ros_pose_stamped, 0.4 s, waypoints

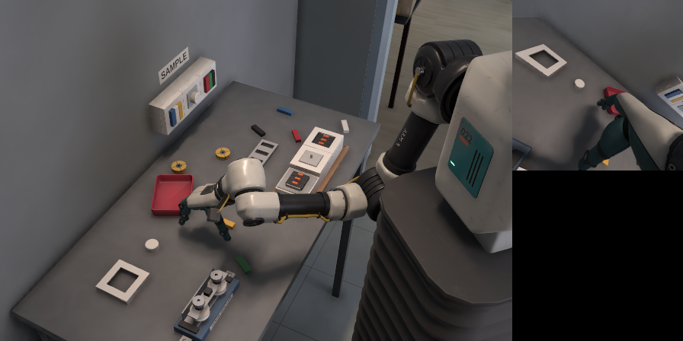R 456 -324 47, 0 0 -100, 70 -71 0, 96, tips 15 -12 123, 24 106 124, 6 106 126, -10 40 66, -21 39 60. Base. Camera 604 544 1042, -22 -70 -68, -95 30 0
pose: {position: {x: 0.4563, y: -0.3241, z: 0.0472}, orientation: {x: 0.925, y: 0.379, z: -0.001, w: 0.001}}
gripper: {position: 0.0960}
thumb: {thumb_x: 0.0147, thumb_y: -0.0118, thumb_z: 0.1231}
index: {index_x: 0.0237, index_y: 0.1060, index_z: 0.1242}
middle: {middle_x: 0.0064, middle_y: 0.1058, middle_z: 0.1257}
ring: {ring_x: -0.0100, ring_y: 0.0400, ring_z: 0.0656}
little: {little_x: -0.0214, little_y: 0.0388, little_z: 0.0597}
base: {forward: 0.0000, left: 0.0000, turn_left: 0.000}

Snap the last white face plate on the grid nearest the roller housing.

pose: {position: {x: 0.4539, y: -0.3256, z: 0.0480}, orientation: {x: 0.925, y: 0.379, z: -0.001, w: 0.001}}
index: {index_x: 0.0236, index_y: 0.1058, index_z: 0.1249}
middle: {middle_x: 0.0063, middle_y: 0.1060, middle_z: 0.1257}
ring: {ring_x: -0.0100, ring_y: 0.0400, ring_z: 0.0658}
little: {little_x: -0.0211, little_y: 0.0388, little_z: 0.0592}
base: {forward: 0.0244, left: 0.0144, turn_left: -0.003}
